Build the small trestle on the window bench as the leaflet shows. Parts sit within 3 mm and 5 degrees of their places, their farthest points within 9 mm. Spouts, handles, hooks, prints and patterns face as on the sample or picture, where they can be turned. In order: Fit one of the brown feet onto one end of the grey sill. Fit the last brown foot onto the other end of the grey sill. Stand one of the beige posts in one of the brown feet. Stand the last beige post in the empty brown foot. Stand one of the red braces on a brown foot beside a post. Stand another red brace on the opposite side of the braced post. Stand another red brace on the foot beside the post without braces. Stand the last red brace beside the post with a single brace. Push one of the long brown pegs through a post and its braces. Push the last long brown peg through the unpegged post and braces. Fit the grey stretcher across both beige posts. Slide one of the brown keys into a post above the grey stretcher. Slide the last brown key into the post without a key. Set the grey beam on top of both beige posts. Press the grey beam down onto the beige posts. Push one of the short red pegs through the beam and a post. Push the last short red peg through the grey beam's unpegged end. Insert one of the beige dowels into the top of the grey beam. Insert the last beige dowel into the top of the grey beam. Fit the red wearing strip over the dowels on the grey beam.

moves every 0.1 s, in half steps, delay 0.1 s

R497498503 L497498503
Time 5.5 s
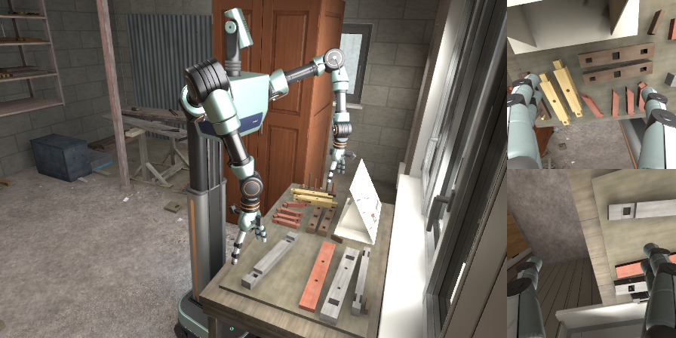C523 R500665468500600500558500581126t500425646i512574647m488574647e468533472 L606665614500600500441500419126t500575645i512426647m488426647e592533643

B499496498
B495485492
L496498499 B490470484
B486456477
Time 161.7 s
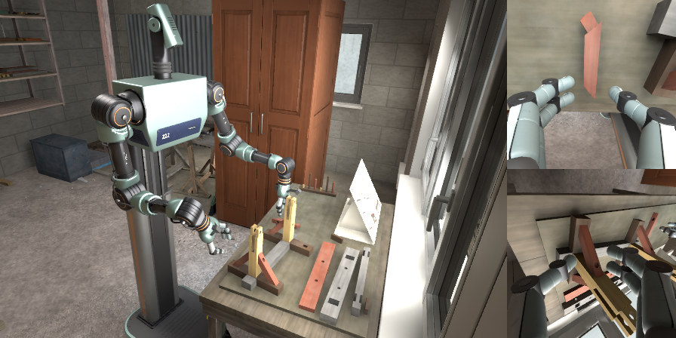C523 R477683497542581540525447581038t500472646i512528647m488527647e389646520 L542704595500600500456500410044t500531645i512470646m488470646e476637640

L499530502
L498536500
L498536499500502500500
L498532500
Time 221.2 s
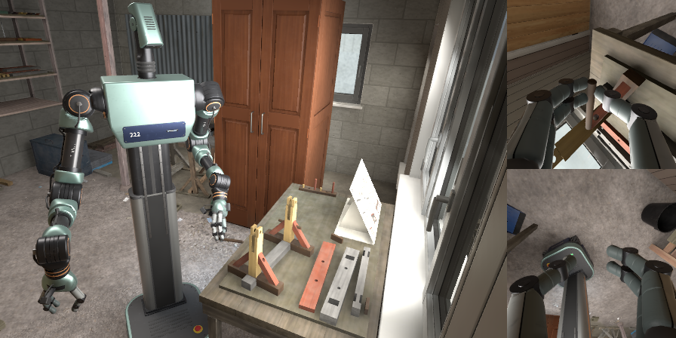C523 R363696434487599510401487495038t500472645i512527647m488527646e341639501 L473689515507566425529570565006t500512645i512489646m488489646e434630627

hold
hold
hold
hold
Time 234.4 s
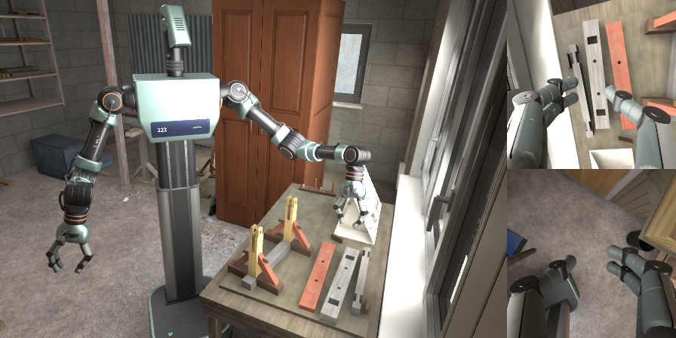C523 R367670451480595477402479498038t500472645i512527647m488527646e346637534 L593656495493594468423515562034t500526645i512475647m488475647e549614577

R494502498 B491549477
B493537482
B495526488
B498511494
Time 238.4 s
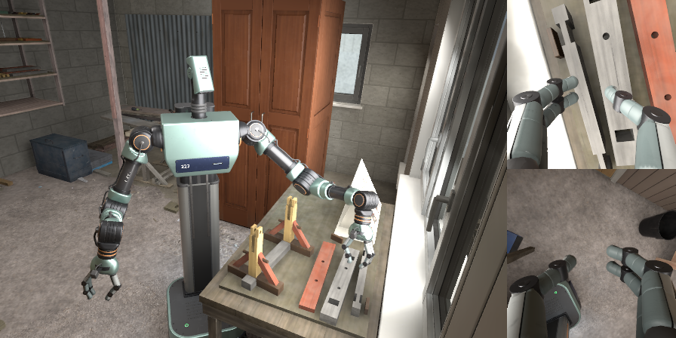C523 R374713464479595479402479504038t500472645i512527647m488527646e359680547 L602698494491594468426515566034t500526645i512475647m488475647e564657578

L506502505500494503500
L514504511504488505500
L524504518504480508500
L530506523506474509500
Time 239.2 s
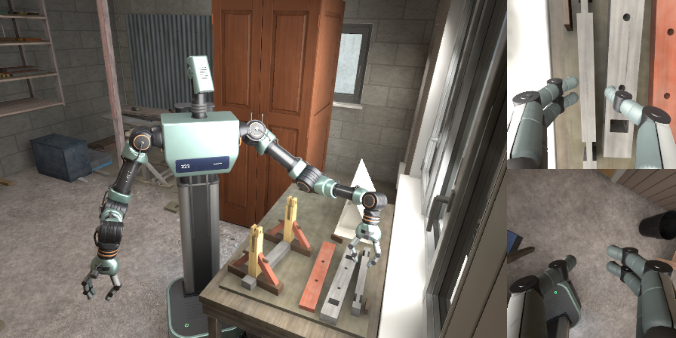C523 R374714464479595479402479504038t500472645i512527647m488527646e359680547 L611702500488595471410502544034t500526645i512475647m488475647e566653577

L508500509502492501500
hold
hold
hold
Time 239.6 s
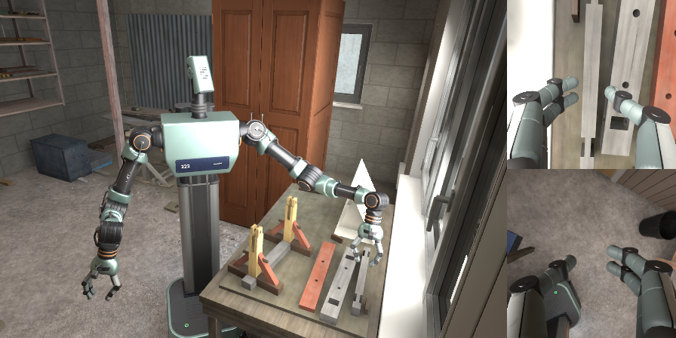C523 R374714463479595479402479504038t500472645i512527647m488527646e359680547 L613702501488595472409501540034t500526645i512475647m488475647e567652578

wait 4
L497514498
L496528492
L497536488
L498534489500500500500
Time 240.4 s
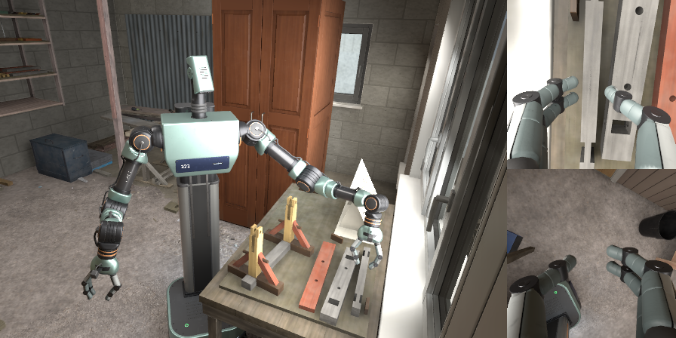C523 R374714464479595479402479504038t500472645i512527647m488527646e359680547 L612706500488595472409501541034t500526645i512475647m488475647e565653575

L496530492
L495528494
R498498503 L495524494
L496520495
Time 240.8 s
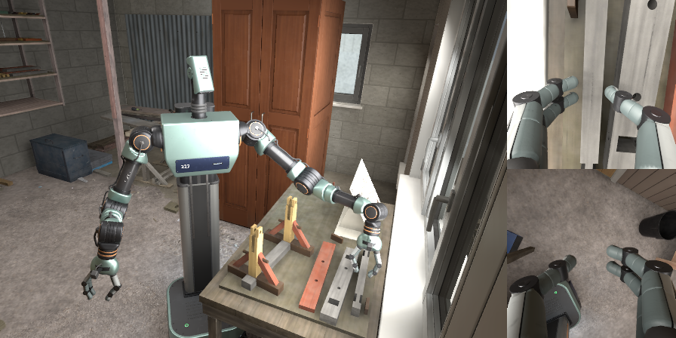C523 R374714464479595479402479504038t500472645i512527647m488527646e358680547 L612714498488595472409500540034t500526645i512475647m488475647e563653571

L497512498
L497502500t500496500i500504500m500504500
L495498504t500495500i500505500m500505500
L494498505t500495500i500505500m500505500
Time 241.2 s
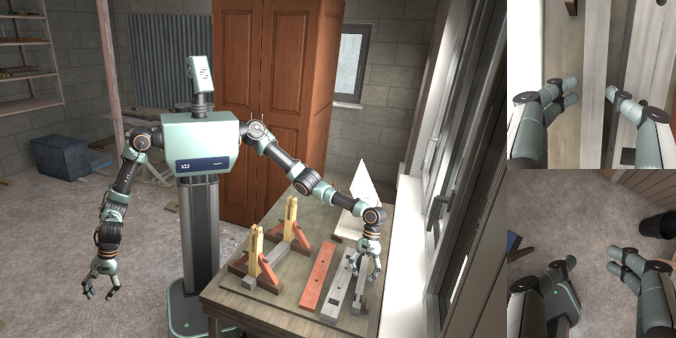C523 R374714464479595479402479504038t500472645i512527647m488527646e358680547 L612716497488595472409500541030t500524645i512477647m488477647e563653570

Lt500495500i500505500m500505500
L498496503t500498500i500501500m500505500
Lt500489496i500508497m500508497
Lt500478490i500517493m500517493
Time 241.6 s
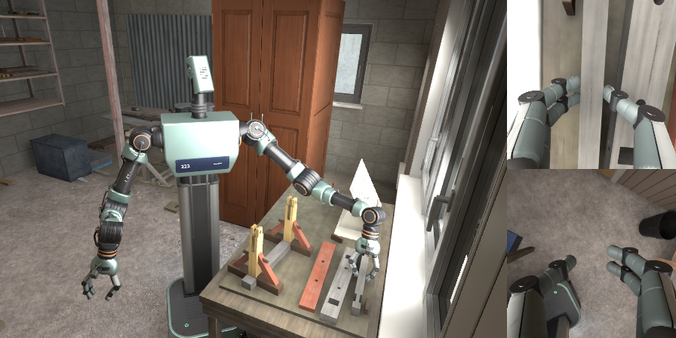C523 R374714464478595479402479504038t500472645i512527647m488527646e358680547 L611716497488595472409500541023t500520645i512481646m488481647e563654571

Lt500469483i500524489m500523489
Lt500470484i500523490
Lm500523490
Lt500471485i500524490m500524490
L497494500
L497492500
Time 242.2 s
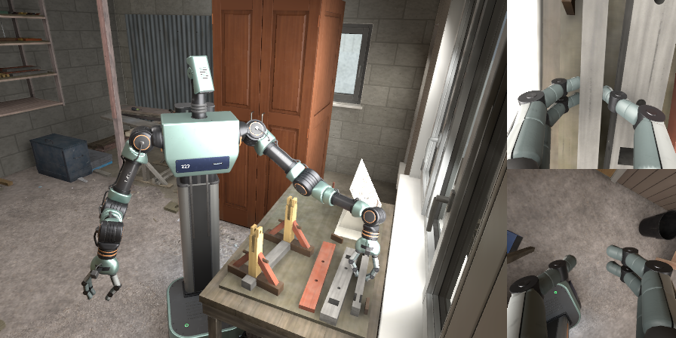C523 R374714464479595479402479504038t500472645i512527647m488527646e358680547 L611716497488595472409500540021t500519644i512481646m488481646e563654571

hold
hold
hold
L499480504
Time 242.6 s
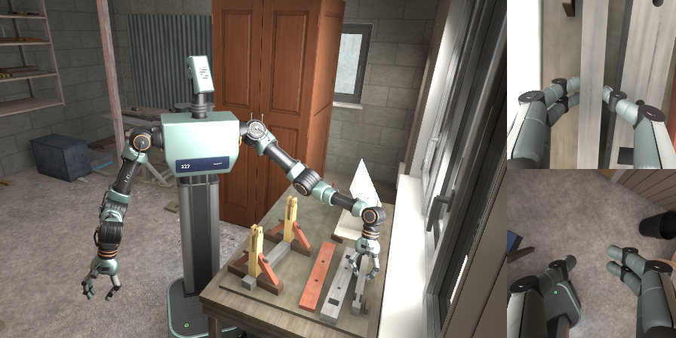C523 R374714464479595479402479504038t500472645i512527647m488527646e358680547 L611716497488595472409500541021t500519644i512481646m488481646e563654571

L499462504
L498448503500500500500
L496442502
L490440497500506500500
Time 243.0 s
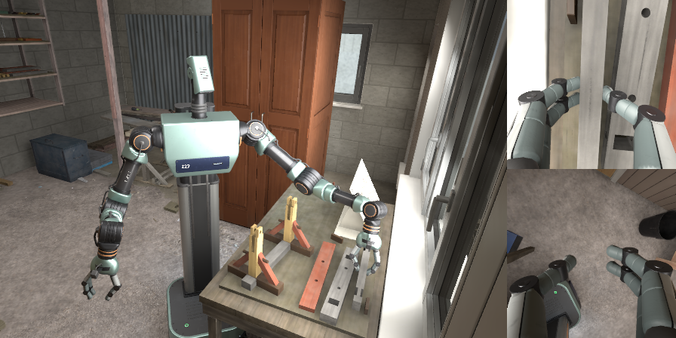C523 R374714464478595479402479504038t500472645i512527647m488527646e358680547 L611707497488595472409500540021t500519644i512481646m488481646e564653573

L482444491500510497500
L478452489498512496500
L480460493498510496500
L487476498
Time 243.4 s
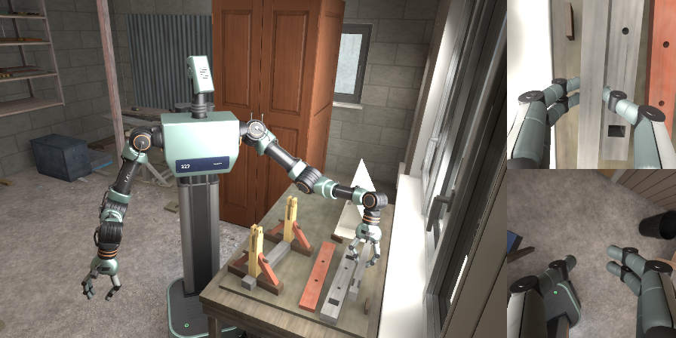C523 R374714464478595479402479504038t500472645i512527647m488527646e358680547 L607697495488595472412503547021t500519644i512481646m488481646e565652573

L494490501500502500500
hold
hold
hold
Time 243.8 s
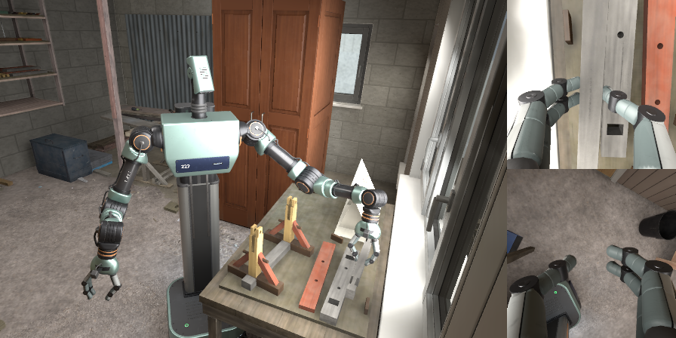C523 R374714464479595479402479504038t500472645i512527647m488527646e358680547 L607696495488595472412503548021t500519644i512481646m488481646e565652573

hold
hold
L499498502
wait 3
R499496502 L498494503
R499490502e502492497 L498486503e500490497
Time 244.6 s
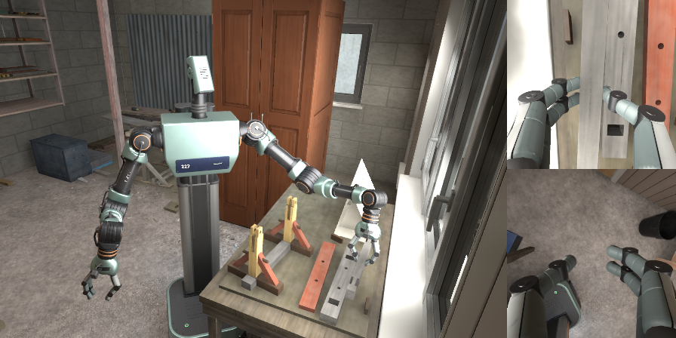C523 R374713464478595479402479504038t500472645i512527647m488527646e358680547 L607696495488595472412503548021t500519644i512481646m488481646e565652573

R499478502e502480497 L498476503e500480497
R497468500e503470500 L499464502e498468496
R496460502e502462497 L498458503e498462496
R498452503e501458496 L498448503e501456496
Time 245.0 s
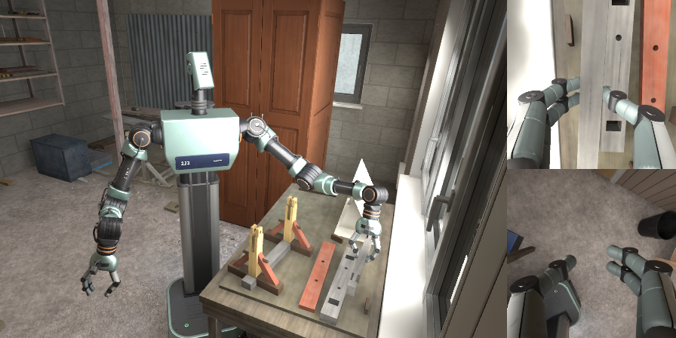C523 R374707463478595479402479504038t500472645i512527647m488527646e358674547 L607690495488595472412503548021t500519644i512481646m488481646e565646573

R499450502e501458496 L498448503e501456496
R499452502e504458495 L499450502e499456494
R499456502e504460498 L499454502e498456496
R499460502e504460498 L498456503e498458496
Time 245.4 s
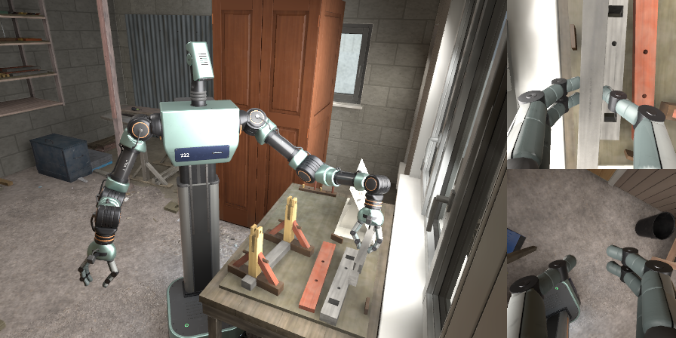C523 R374697463478595478402479504038t500472645i512527647m488527646e358665547 L607680495488595472412503548021t500519644i512481646m488481646e565637573

R498458503e504458498 L498454503e500458497
R498456503e502460497 L498454503e500458497
R498458503e502460497 L499454502e498458496
R499462502e504462498 L499458502e498460496
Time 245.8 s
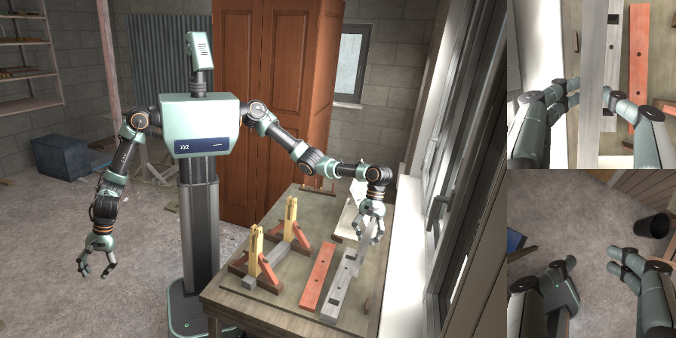C523 R374688464478595479402479504038t500472645i512527647m488527646e358656547 L607671495488595472412503548021t500519644i512481646m488481646e565628573

R499460502e504460498 L497456500e498458496
R499460502e504460498 L496458502e498458496
R496458502e504458498 L498454503e500458497
R496458502e502460497 L498456503e500458497
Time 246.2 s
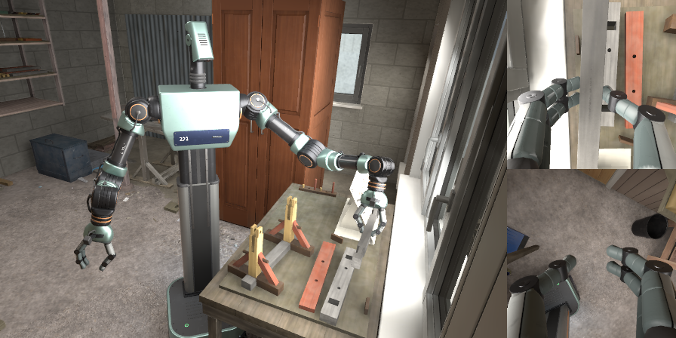C523 R374679464479595479402479504038t500472645i512527647m488527646e358647547 L607662495488595472412503548021t500519644i512481646m488481646e565619573

R498456503e502458497 L498454503e500458497
R499458502e504460498 L498456503e498458496
R499460502e504460498 L498456503e498458496
R499458502e504460498 L499456502e498458496
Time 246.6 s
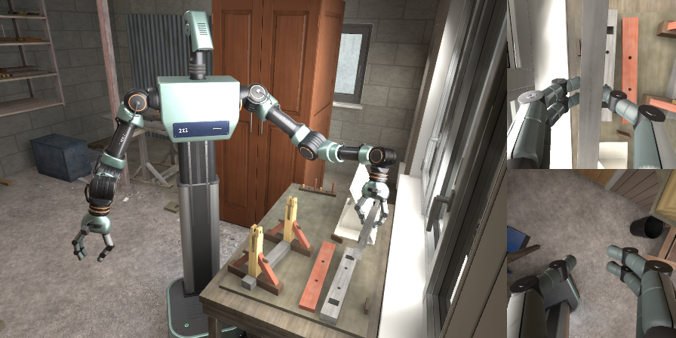C523 R374670463479595479402479504038t500472645i512527647m488527646e358638547 L607653495488595472412503548021t500519644i512481646m488481646e565610573

R498458503e504460498 L499454502e498458496
R498460503e504462498 L498456503e498460496
R496462502e504462498 L498458503e498460496
R497466500e506462499 L498464503e498460496
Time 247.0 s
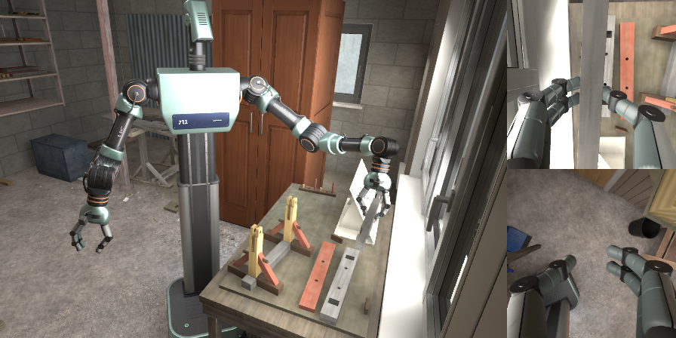C523 R374661464478595479402479504038t500472645i512527647m488527646e358629547 L607644495488595472412503548021t500519644i512481646m488481646e565601573

R499478502e506470502 L496476502e496470495
R499488502e506484502 L496486502t500472486m500525489
hold
hold
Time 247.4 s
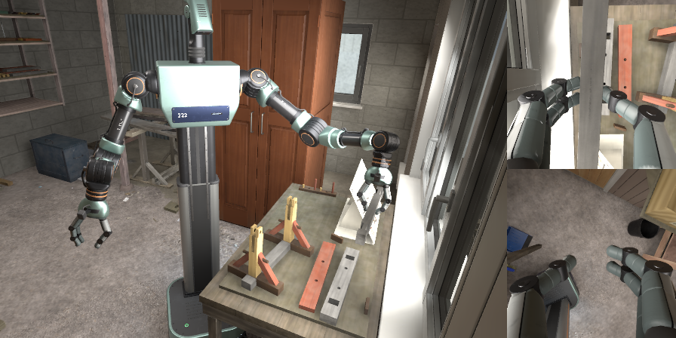C523 R374659463479595479402479504038t500472645i512527647m488527646e358625548 L607642495488595472412503548021t500519644i512481646m488481646e565598573

hold
hold
L477496510
L453498519500502500500
L427502530
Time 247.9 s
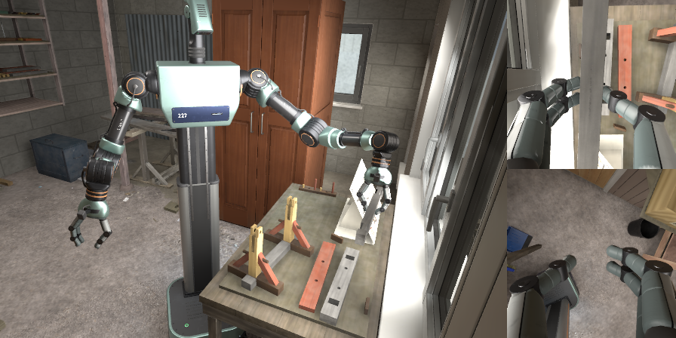C523 R374659463479595479402479504038t500472645i512527647m488527646e358625547 L604642496488595472412503548021t500519644i512481646m488481646e565601578

L410502537499504502500
L399504541500504503500
R498498503 L397504540500504503500
L396506539500504503500
